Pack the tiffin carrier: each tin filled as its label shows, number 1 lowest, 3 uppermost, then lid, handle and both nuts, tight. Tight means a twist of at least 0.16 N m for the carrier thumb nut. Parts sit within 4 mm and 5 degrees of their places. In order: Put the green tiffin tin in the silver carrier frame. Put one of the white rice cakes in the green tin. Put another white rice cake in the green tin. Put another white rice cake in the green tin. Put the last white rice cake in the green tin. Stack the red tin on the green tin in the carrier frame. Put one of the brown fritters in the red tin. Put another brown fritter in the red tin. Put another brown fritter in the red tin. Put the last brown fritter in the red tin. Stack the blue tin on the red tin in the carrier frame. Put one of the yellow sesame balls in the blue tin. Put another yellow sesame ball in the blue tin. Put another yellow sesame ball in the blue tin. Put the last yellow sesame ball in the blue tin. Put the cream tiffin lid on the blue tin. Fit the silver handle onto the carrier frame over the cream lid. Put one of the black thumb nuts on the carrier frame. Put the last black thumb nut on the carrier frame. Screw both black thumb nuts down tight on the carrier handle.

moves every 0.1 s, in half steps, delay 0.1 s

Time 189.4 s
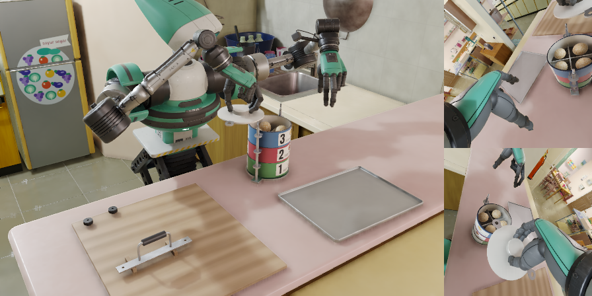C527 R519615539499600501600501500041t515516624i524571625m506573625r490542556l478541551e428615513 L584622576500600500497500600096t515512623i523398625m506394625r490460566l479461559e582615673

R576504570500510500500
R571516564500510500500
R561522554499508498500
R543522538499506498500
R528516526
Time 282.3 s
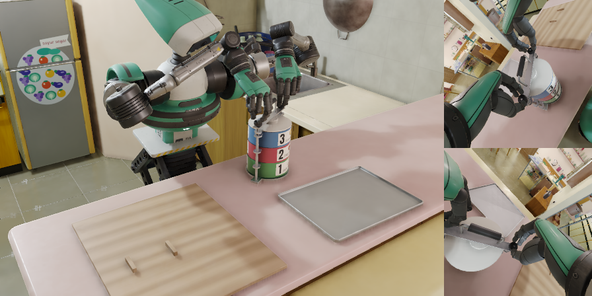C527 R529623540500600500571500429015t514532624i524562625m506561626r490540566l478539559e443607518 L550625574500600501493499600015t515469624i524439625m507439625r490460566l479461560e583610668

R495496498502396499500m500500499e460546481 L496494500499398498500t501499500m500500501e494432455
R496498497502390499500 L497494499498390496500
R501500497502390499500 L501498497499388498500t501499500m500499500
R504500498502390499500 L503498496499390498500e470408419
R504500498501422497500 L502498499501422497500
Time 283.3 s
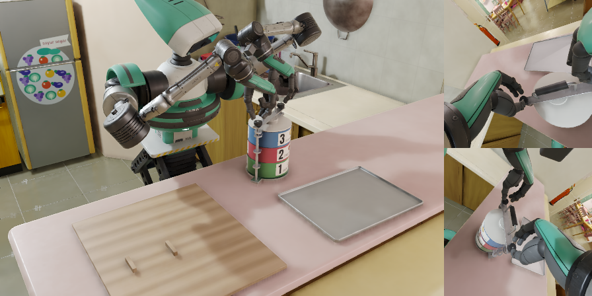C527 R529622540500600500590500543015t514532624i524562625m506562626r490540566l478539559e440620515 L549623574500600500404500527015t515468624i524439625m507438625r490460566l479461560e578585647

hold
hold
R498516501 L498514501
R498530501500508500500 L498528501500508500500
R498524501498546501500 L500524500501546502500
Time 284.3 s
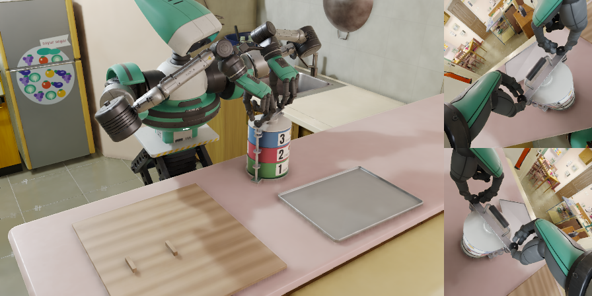C527 R529624540501600499596499471015t514532624i524562625m506562624r490540566l478539559e436614515 L549626574500600500447500584015t516469625i524439625m506438624r490460566l479461560e583601663

R500500500499568503500m500500503 L502498499499568503500t499498500
R500486500499518503500 L502486499500518500500t499497499m500500502
R499486498501458502500 L501486497500458500500m500499501
R497492499503414501500 L499490498500412500500
R495498498502394499500m500500499 L496496500499394498500t500501500m500499499e494430451
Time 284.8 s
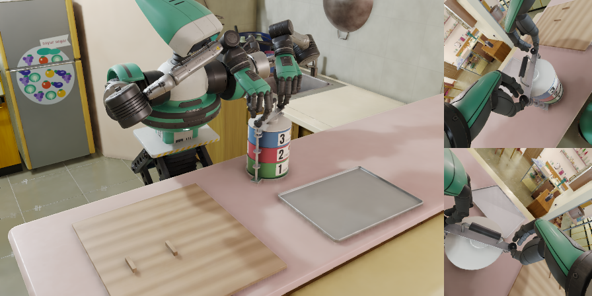C527 R529623540500600500579500439015t514532624i524562625m506562627r490540566l478539559e440608517 L550624574500600501480499598013t515467624i524439625m506439626r490460566l479461560e583607668

R498498496502388499500 L497496499498390496500m500500499
R501498497502388499500 L502498499499388498500
R504502498502396499500e520532503 L504500498499394498500e471416420
R502516499501434497500 L502514499499432498500
R501524502501482497500 L498524501501482497500
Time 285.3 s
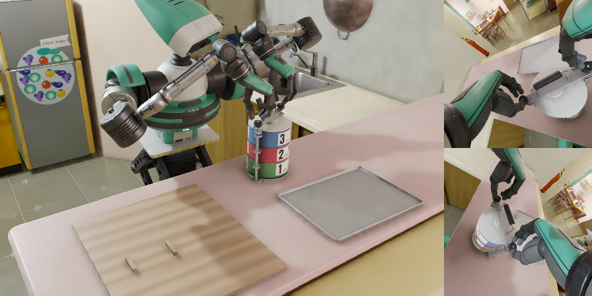C527 R529623540499600500592501538015t514532624i524562625m506562626r490540566l478539559e439621515 L550624574499600500405500531014t515468624i524439625m506438625r490460566l479461560e578585649

R499520503500542500500 L499520503502542499500
R498516501499588503500 L499512503503588501500
R498514501499608503500 L501512502504610503500
R499514498500614504500 L501514502503614501500t498501501
R499516498500614504500 L502514499501614502500
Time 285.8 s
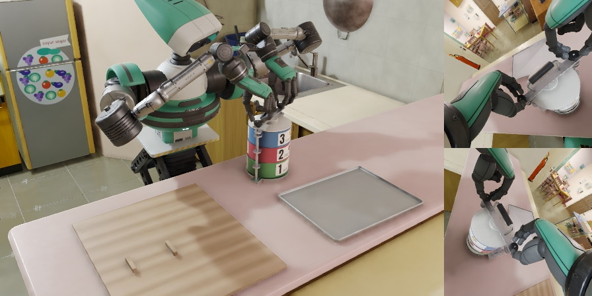C527 R529624541501600500600499492015t514532624i524562625m506562624r490540566l478539559e435617514 L549626574500600500430500572014t517467624i524439625m506438625r490460566l479461560e582597659

R499512498499606503500m500500502e543446520 L502510499501606502500m500500501
R500500500498568501500 L504498500500568500500t497500501
R499486498501520502500m500500503 L504486498498520501500e495498512
R499486498503460501500 L501486497498460501500e496474493
R499492498502414499500m501500500 L499490498499414498500e498450471
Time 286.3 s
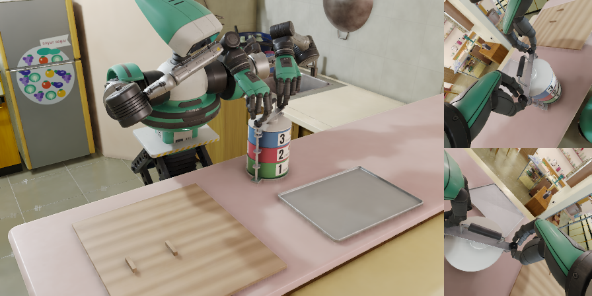C527 R529623540500600500572500430015t514532624i524562625m506562626r490540566l478539559e442606517 L550625574500600501492499600015t515469625i524439625m506438626r490460566l479461560e583609669

R496498497500394500500m500500499 L497496499499394498500t500499499
R498498496501390497500 L497496499499388498500t501499499
R501498497502388499500 L499498498499388498500e477408419
R501502497502396499500 L502500499499396498500
R502514499501434497500 L502512499501434497500
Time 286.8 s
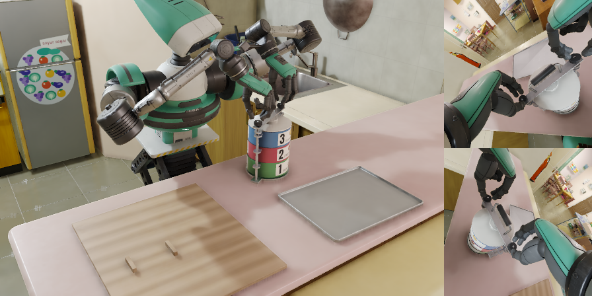C527 R528622540499600500597501524015t514532624i524562625m506562626r490540566l478539559e439619515 L549624574499600500411499546014t515467624i524439625m506438626r490460566l479461560e579587651

R501526502501484497500 L500526500501484497500
R499520503498542501500 L499520503500542500500
R498516501499588503500 L499514503503588501500
R500516500499608503500 L501514502503608501500e523588585
R499516498499614503500 L502514499503614501500t498501500e514592585
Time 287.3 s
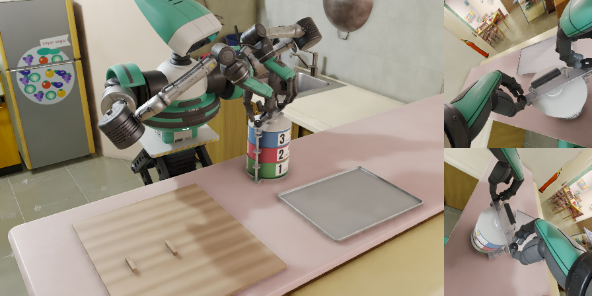C527 R529624540501600500599499512015t514532624i524562625m506562624r490540566l478539559e436619514 L549626574500600499417500556014t516467624i524439625m506438625r490460566l479461560e581592655

R499516498500614504500 L502514499503614501500e507586571
R499512498499606503500m500499502 L503510501501606502500m501500501
R499498498499568503500 L503498501499568503500t497500501
R499486498501520502500m500499503 L502486499498520501500
R498486496501460502500 L501486497499460498500t497501501
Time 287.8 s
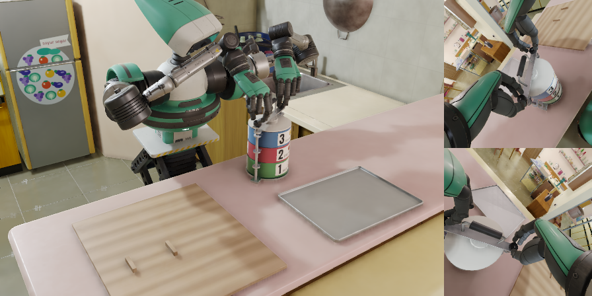C527 R529624541500600500571500430015t514532624i524562625m506562626r490540566l478539559e442607517 L550625575499600500493500600015t516468624i524439625m507438626r490460566l479461560e583609669

R496492497500414500500m501500500e459530483 L499490498499414498500t499500500
R496498497502394499500m500500499 L496494500499394498500t501500500
R499498498502390499500 L497496499499388498500m499500499
R501500497502388499500 L501498497499388498500
R504500498501396497500 L503498496499396498500e472418418
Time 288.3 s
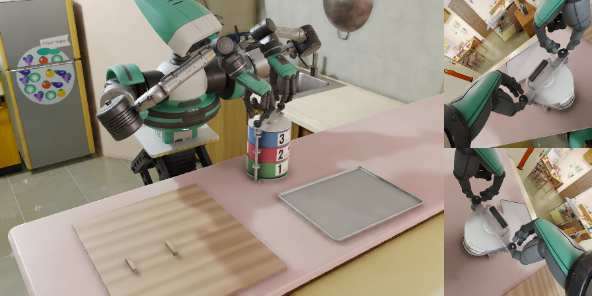C527 R528622540499600500600501494015t514532624i524562625m506561626r490540566l478539559e436615515 L549623575499600500429499570015t515468625i524439625m507438626r490460566l479461560e582596659

R502500499501434497500 L502498499499434498500
L498498501501476497500
R499498503500496500500
L499500503500500500500
R500500500
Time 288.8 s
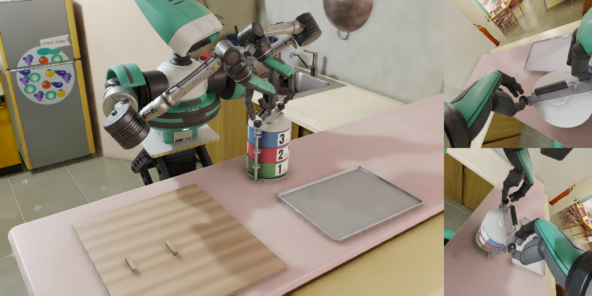C527 R529622540500600500590500543015t514532624i524562625m506561626r490540566l478539559e440620515 L549623574500600500404500527015t515468625i524439625m506438625r490460566l479461560e578585647

hold
hold
hold
R498516501 L500514500
R498530501500508500500 L500528500500508500500
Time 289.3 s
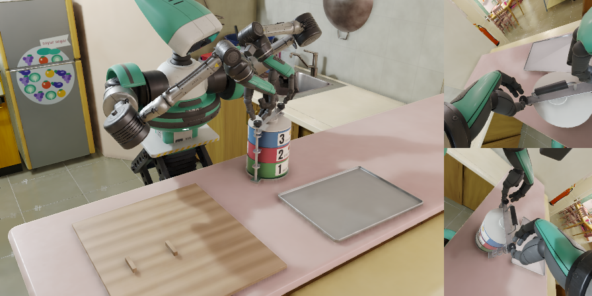C527 R529622540500600500590500543015t514532624i524562625m506561626r490540566l478539559e440620515 L549623574500600500404500527015t515468625i524439625m506438625r490460566l479461560e578585647

R498524501500546500500 L500524500501546502500
R497518499499588503500 L500516500504588503500t500499499m501500501
R499516498500608504500t501500500m500502502 L500516500503608501500e522588588
R499516498502612504500 L500516500503612501500m501500502e512588586
R499516498500612504500 L500516500504614503500m500500502
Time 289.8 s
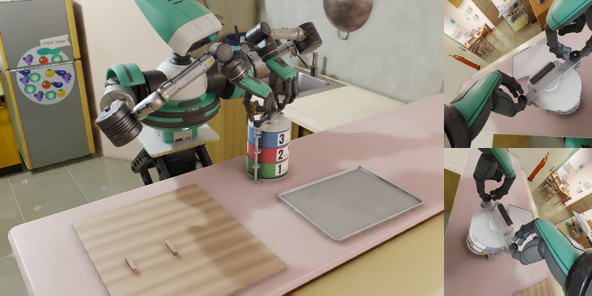C527 R529624541501600499600499491015t514532624i524562625m506561624r490540566l478539559e435617514 L550626574500600500430500572015t516469625i524439625m506440622r490460566l479461560e582597659

R499514498499606503500m500501503 L500514500502606504500t498498500m500500503
R498502496499568503500 L501502502499568503500
R496488497502518504500 L501488502500518500500m500498504
R495490496502460504500m500500502e477508492 L499488498502458499500t497498499m500497504
R496494497501414502500e459530483 L498492496500412500500t499500500m500497503
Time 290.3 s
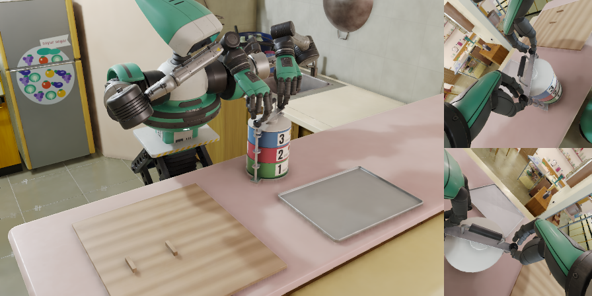C527 R529623541500600500572500430015t515532624i524562625m506562626r490540566l478539559e442608517 L550625575500600500492500600013t515468624i524439625m506440625r490460566l479461560e583609669

R497496499502394499500m500499499 L496496497497392499500t500501500m500499500e494428451
R499498498502388499500 L499496498499388498500t501501500m500501498
R501500497502388499500 L500498500499388498500
R501502497504396498500 L502500499499396498500t501500500e471418420
R502514499503434496500 L502512499499434498500
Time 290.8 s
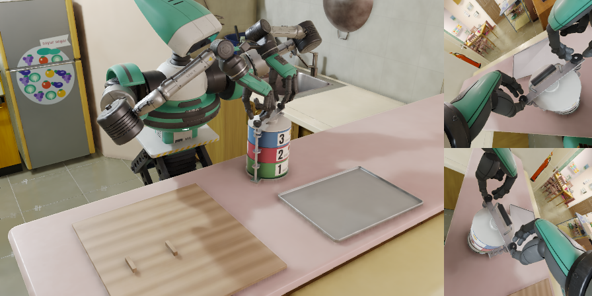C527 R528623540499600499599501515015t515532624i524562625m506562626r490540566l478539559e437618514 L549624574499600500416499554014t515468624i524439625m506439626r490460566l479461560e581592654

R501524502501484497500 L500524500501482497500
R499520503498542501500 L499520503502542499500
R498516501499588503500 L499514503503588501500m500499501
R500516500500608504500 L501514502504608503500
R501516497499614503500m500500501 L503514501503614501500
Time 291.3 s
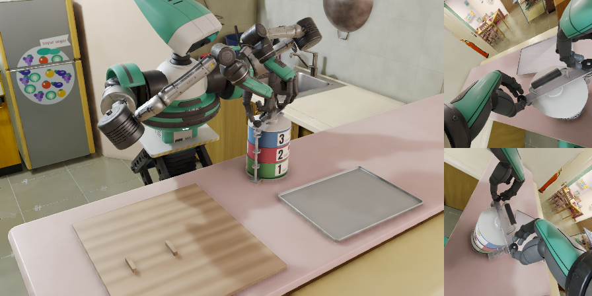C527 R528625541501600500599499512015t515532624i524562625m506562625r490540566l478539559e436620514 L549626574500600500417500556014t517467624i524439625m506438624r490460566l479461560e581592654

R501510497499614503500m500498500 L503514501501614502500t497501501
R501504497498606501500t501502500 L503512501501606502500
R501486497497568499500i499498500m500495499e535456518 L503498501500568500500t496500501m500499502
R500474496497520499500t501503499m499493498e509470509 L502486499500520500500t496500500e498498508
R498478496500460500500 L501486497500460500500e497472495
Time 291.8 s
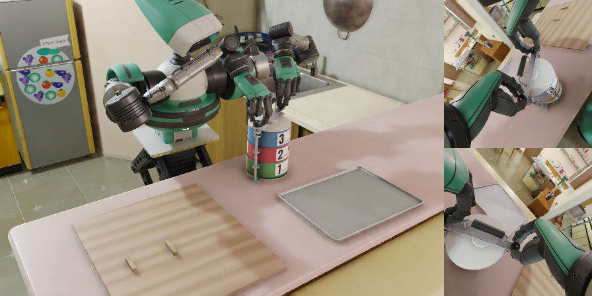C527 R529626541500600500571500430019t515530625i524563625m507566627r490540566l478539559e442608517 L550625575500600501492499600014t517468625i524439625m506438625r490460566l479461560e583610668

R497490499501412502500m500498499 L499492498499414498500m500501500
R496498497502392499500t500499500m500501500 L497498499498392496500t501500500m500501499
R498500496501388497500m500502500 L499496498498388496500
R501500497502388499500 L501498497499388498500e478410421
R504500498502396499500 L501500497499396498500
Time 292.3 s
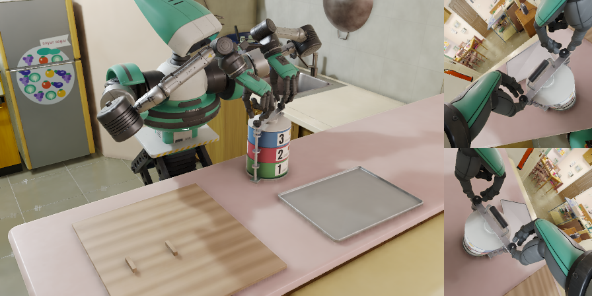C527 R528623540499600499600501494014t515532624i523561625m506561625r490540566l478539559e436616514 L549624574499600500428499570015t514468625i524439625m506439626r490460566l479461560e582596658

R503500501503434496500 L500512500499434498500
R500500500501476497500 L498524501499484498500
L499520503502542499500
L499516503504588503500e524566571
L501516502504610503500e522586588
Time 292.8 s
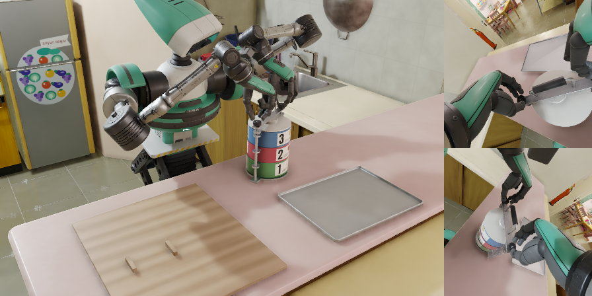C527 R528622540500600500590500543014t515532624i523561625m506561625r490540566l478539559e440621515 L549626574500600499408501539015t515468625i524439625m506438624r490460566l479461560e580588650

L501516502503614501500
L501514502501614502500t499499499
L501512502501606502500m501499502
L503498501500568500500t498498499
R502500499 L503486501500520500500
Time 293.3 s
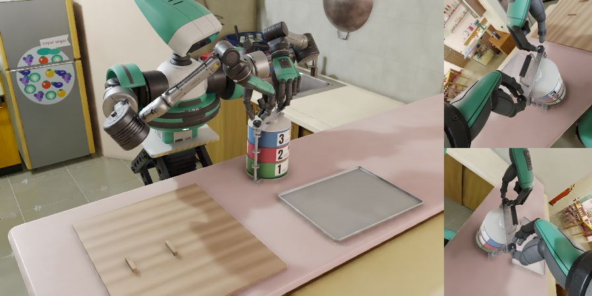C527 R528623540500600500591500542014t515532624i523561625m506561625r490540566l478539559e440621515 L549626574500600500483500598015t517469624i524439625m506439624r490460566l479461560e583608668

L502486499498460501500
L499490498498414501500e497450470
L497496499499394498500t500500501m499501499e493424449
L497496499499388498500
L499498498499388498500e477410419
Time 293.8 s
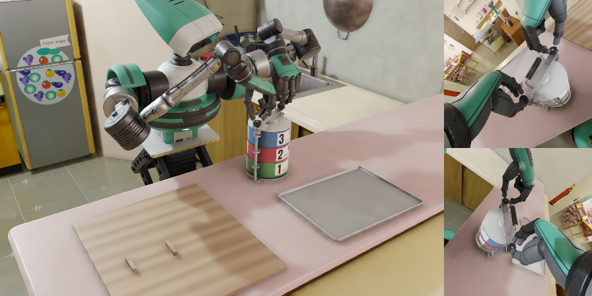C527 R528622540500600500591500542014t515532624i523561625m506561625r490540566l478539559e440621515 L550624574499600500436499577014t514468624i524439625m506438626r490460566l479461560e582596659

L501498497501396497500
L502498499501434497500
L500498500
L499500503500496500500
hold
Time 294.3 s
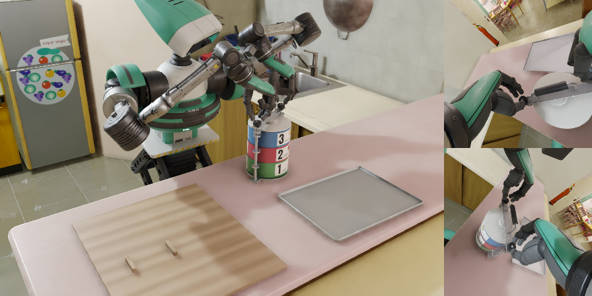C527 R528623540500600500591500542014t515532624i523561625m506561625r490540566l478539559e440621515 L550624574500600500404500527014t514468625i524439625m506439625r490460566l479461560e578585648

hold
hold
hold
L500498500
L500506500
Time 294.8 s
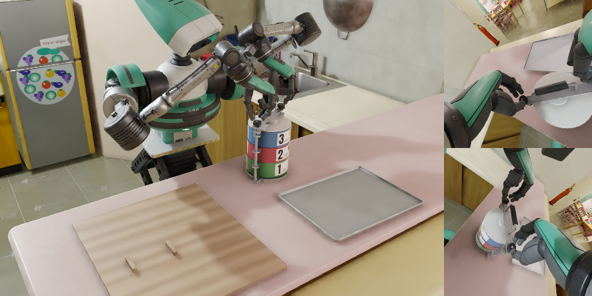C527 R528623540500600500591500542014t515532624i523561625m506561625r490540566l478539559e440621515 L549624574500600500404500527014t514468625i524439625m506439625r490460566l479461560e578585648

L498522501
L498526501500520500500
L498518501503554501500e517538545
L498516501503578501500e522560563
L498516501501586502500m501500502e521574568
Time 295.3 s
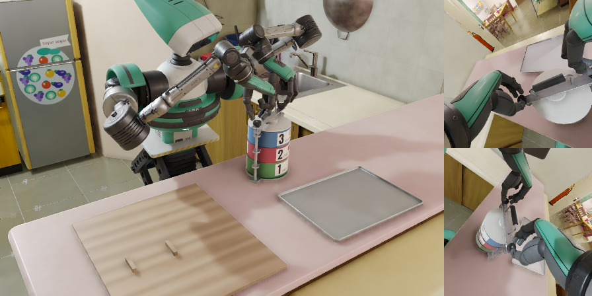C527 R528623540500600500591500542014t515532624i523561625m506561625r490540566l478539559e440621515 L549626574501600500413501550014t515468625i524439625m506440623r490460566l479461560e581592655

L500516500502588504500t500500499m501499502e515578567
L500516500504588503500e510574561
L498508501503568501500m501497503
L498494501501534502500t498500500
L500486500501492502500t497500500m501495504
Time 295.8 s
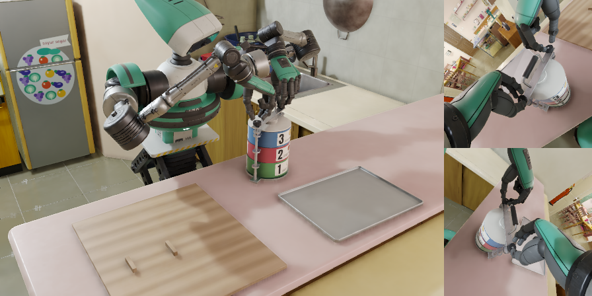C527 R528623540500600500591500542014t515532624i523561625m506561625r490540566l478539559e440621515 L549625574501600500463500593013t517468624i524439625m506442623r490460566l479461560e583604666

L500490500498448501500m501494504
L498494501497422499500m500499500e490440456
L498496501499416498500t501500500m499501499
L499498498499414498500
L501500497500414500500e476430434
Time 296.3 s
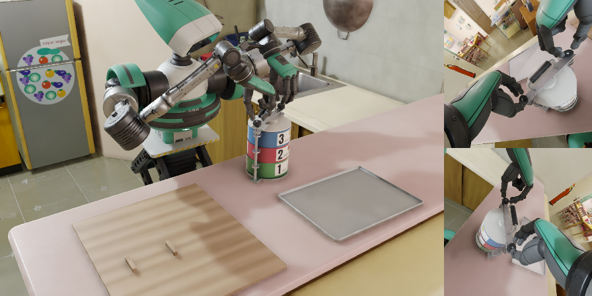C527 R528623540500600500591500542014t515532624i523561625m506561625r490540566l478539559e440621515 L549624574500600500426500568015t514468624i524439625m507437626r490460566l479461560e581595658

L502498499500434500500
L500498500499466498500
hold
hold
hold
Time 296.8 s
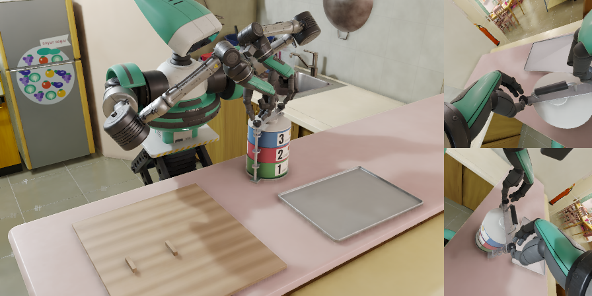C527 R528623540500600500591500542014t515532624i523561625m506561625r490540566l478539559e440621515 L549624574500600499404500527015t515468624i524439625m506438626r490460566l479461560e577584648

hold
hold
hold
Rt500497500i501504500m500504500 Lt500503500i500496500m500497499
Rt500493500i501508500m500507500 Lt500507500i500492500m500493499
Rm500507500 Li500493500
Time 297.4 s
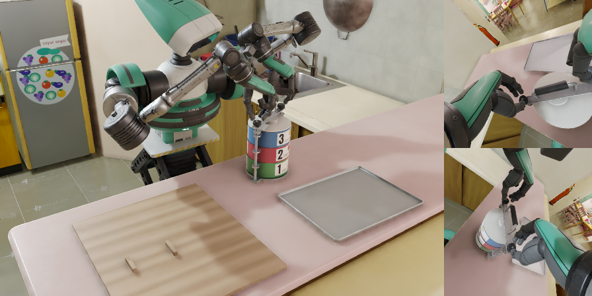C527 R528623540500600500591500542017t515531624i524563625m506563625r490540566l478539559e440621515 L549624574500600500404500527017t515469624i524437625m506437625r490460566l479461560e577584648

hold
hold
hold
L500500500500502500500
R498506501500508500500 L500508500500508500500
R496512502500514500500 L498518501500514500500
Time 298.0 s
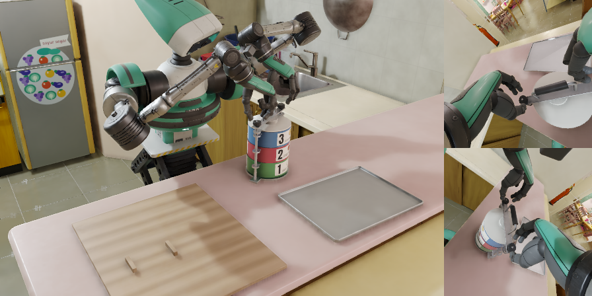C527 R528623540500600500591500542029t515525624i524569625m506569625r490540566l478539559e440621515 L549624574500600500404500528029t515475624i524431625m506431625r490460566l479461560e577584648

R496514502500516500500 L498518501500514500500
R498514501500516500500 L501514502500510500500
R498510501500514500500 L500508500500506500500
R498506501501510502500 L500502500
R500504500
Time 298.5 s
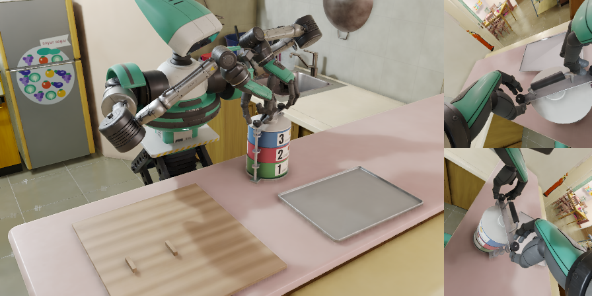C527 R528626540500600500596500529029t515525624i524569625m506569625r490540566l478539559e437622514 L549628574500600500407500537029t515475624i524431625m506431625r490460566l479461560e579587650

R500502500
hold
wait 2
Rt500504500i500495500m500495500
hold
R501498502t500504500i499495500
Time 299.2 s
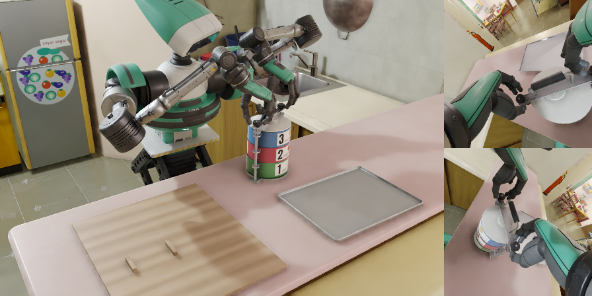C527 R528627540500600500596500528023t515528624i524566625m506566625r490540566l478539559e437623514 L549628574500600500407500537029t515475624i524431625m506431625r490460566l479461560e579587650

Rt500503500i499495500m501500500
Rt500503500i500495500m500501500
R498500501t500499500i500497500
Rt500503499i500498499m500497499r500500499
Rt501508498i499496498m500495498r500500497l501501498
Rt500505499i499497499m500496499
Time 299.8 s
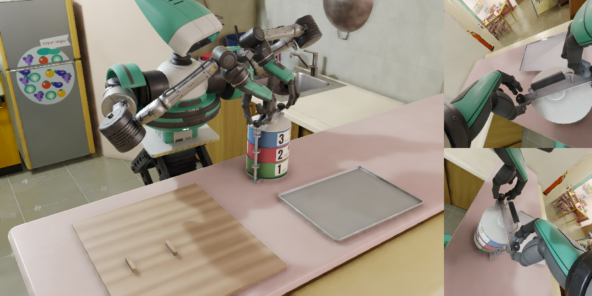C527 R528626541500600500596500528020t515529624i524562626m506565625r490540566l479539559e437622514 L550628574500600500407500537029t515475624i524431625m506431625r490460566l479461560e579587650

Rt500503499i499498499m500498499r500500497l501500497
Rt500504499r500500497l500500498
Ri500497499m500497499l500500498
Rr500500497l500500498
Rr500501498l500501498
hold
R497498499
Rr499501499l500501499
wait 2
Lt500496500i500505500m500504500
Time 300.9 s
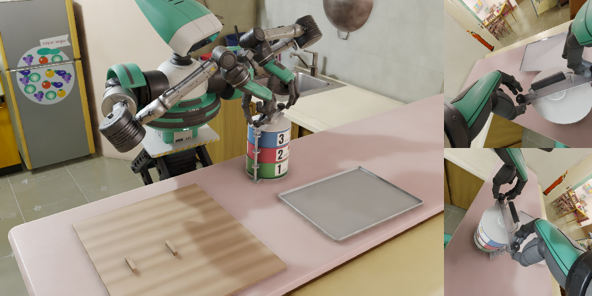C527 R528626541500600500596500528019t515530624i524563625m506565625r490542559l478541553e437622514 L550628574500600500407500537029t515475624i524431625m506431625r490460566l479461560e579587650

hold
Rt500505499i499496499m500496499r500501499l500500499 Li500505500
Rt500506499r500501498 L501498502t500502500i500505500m500504500
Rl500500498 Li500505500m500504500
Rr500501498 Li500505500
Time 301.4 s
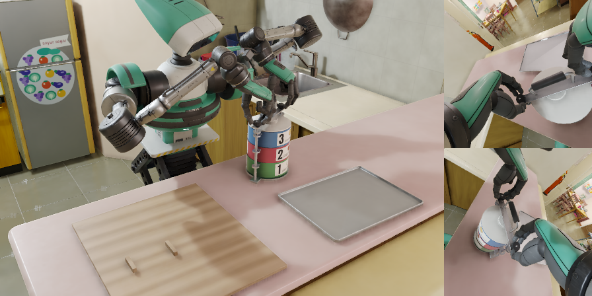C527 R528626541500600500596500528019t515530624i524563625m507565625r490542558l478541552e437622514 L550628574500600500407500537021t515473624i524438626m506436625r490460566l479461560e579588650

Li500500499m500504500
Rt500503499i499497499 Lt500496500i499504499m500501500
Rm499497499r500499501l501500501 Lt501486497i498508497m500505498r500500497l500499498
Lt501482495i498510497m500507496l501500497
Rt500504499m500496499 Lt501481494i498511496m500508496r500500497l501499497
Rt500505499i500496499 Lt501481494i498512496m499509496r500500497l501499497
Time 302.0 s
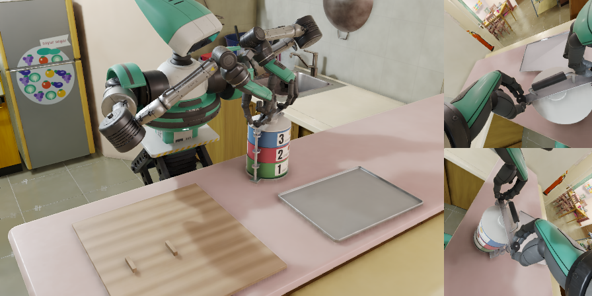C527 R528626541500600500596500528019t515530624i524563625m506565625r490542557l479541552e437622514 L550628574500600500407500537017t516471624i524440625m506439624r490460563l479461557e579588650

Rt500506499r500501499 Lr500500497
Rm500495498l500500499 Lt501480494r500500497l500500498
L498500501500508500500i498513495r500500497l500500498
Rt500503499i499497499m499496498 L498500501500520500500t502479493l500500498
Rt500504499i499496499l500500501 L498500501501528502500m500509496r500499497l500499498
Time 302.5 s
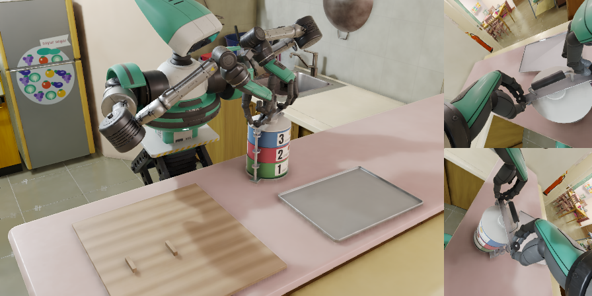C527 R528626540500600500596500528019t515530624i524563625m506565625r490543557l478541551e437622514 L550628574500600500410500543016t516471624i524440625m505440624r490460559l479460554e580589652

Rt500503499i499497499m500497499r500500501 L498500501501528502500t501477492i498514495m500510496l500499498
Rr500499501 L498500501500522500500t501474490i497516494m500511495
L498500501500518500500t500473490r499499499
Rl501500501 L498500501500516500500l500499499
Rt500504499m500496499 L498500501500514500500
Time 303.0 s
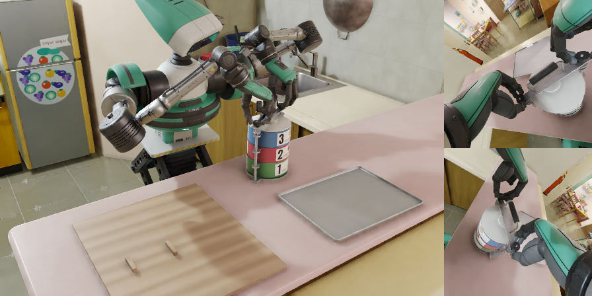C527 R528626541500600500596500528019t515530624i524563625m506565625r490542558l478541552e437622514 L550628574500600500420500560016t517470624i524440625m505440624r490459557l478459552e582594656

Rt500505498i499496499l501500500 L498500501500512500500r500499499
Rt500506498m500495498r500501499l500500499 L498500501500512500500
Rt500504499m500496498 L498500501500510500500
Rt500503500i500497500 L500500500502510499500
Rr500500501 L500500500502510499500t498474489i497517493r500499500
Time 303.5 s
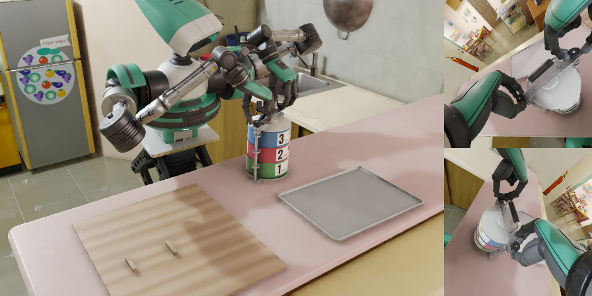C527 R528626541500600500596500528019t515530624i524563625m507565625r490543557l478541552e437622514 L550628574500600500427500568016t517470624i524440625m505440624r490458556l478458551e582596658

Rt500505499i500496499 L498500501500510500500
Rr499500500 L498500501500510500500
Rt500506498m499495498 L500500500500510500500
Rt500505499i499497499m499496499r500500499 L500500500500508500500
Rt500503499 L498500501500510500500
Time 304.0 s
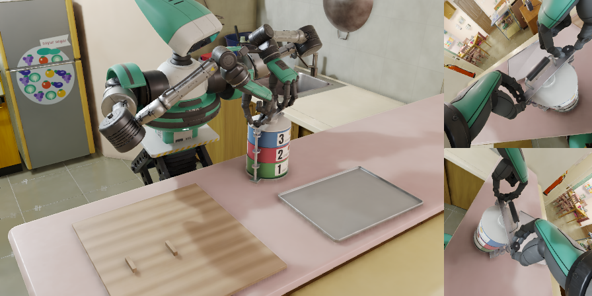C527 R528626541500600500596500528018t515531624i524563626m506565625r490543557l478541552e437622514 L550628574500600500432500574016t517470623i524440625m505440624r490457556l478458551e582598660

Rt500504499 L498500501501510502500
Rt500505499i499496499 L500500500501510502500
Rt500503499i499497499 L500500500500510500500t497474490m501511495
Rt500504499r500500501l501500501 L498500501500508500500
L498500501500508500500
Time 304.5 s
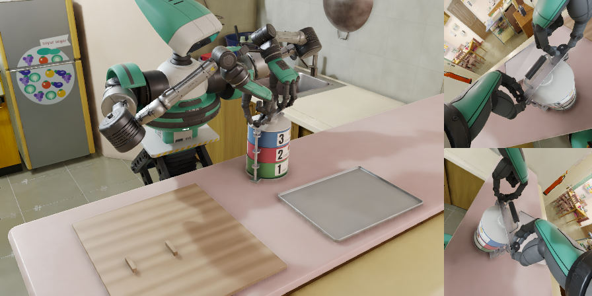C527 R528626541500600500596500528019t515530624i524563625m506565625r490543557l478541552e437622514 L550628574500600500439500579016t516471623i524440625m505440624r490457556l478458551e583600662

Rt500506499i500496499r499500500 L498500501500508500500
Rt500503499i500497499
Rt500504499
Rt500503499 L500500500500502500500
Rt500504499
Rt500505498i499496499
Rt500506498m500495498r500500499l500500499
Rt500506499
Rl500501499
Rr500501499
